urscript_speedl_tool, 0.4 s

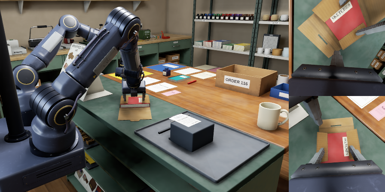R -60 441 1196, -3 82 58, 100 0 5, 84. L -119 423 1297, -10 99 -11, -62 -15 -77, 0. Base. Camera 481, -1 34 94, 100 2 0

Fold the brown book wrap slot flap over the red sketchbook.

speedl(in_tool([0.000, 0.000, 0.000, 0.00, 0.00, 0.00]), a=5) # right
rq_move(60) # right
speedl(in_tool([-0.067, -0.094, 0.024, 0.34, -0.33, 1.26]), a=5) # left
rq_move(254) # left
set_base([0.000, 0.000, 0.000])
